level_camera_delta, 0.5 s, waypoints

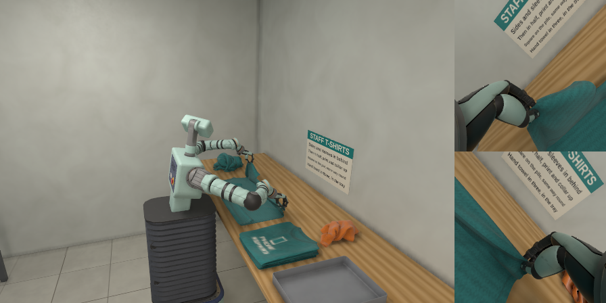R 321 895 1658, 19 98 5, 94 -19 29, 0, tips 14 35 103, 18 47 105, 3 48 105. L 160 785 2137, 15 99 6, -93 16 -33, 0, tips 14 -36 103, 18 -48 105, 3 -46 104. Base. Camera 960, 0 31 95, 100 1 0

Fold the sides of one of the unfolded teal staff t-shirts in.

R510500503500500500499t501516493i499488495m500494497 L500500500500500500500t501486494i500512496m500504498 B491500500
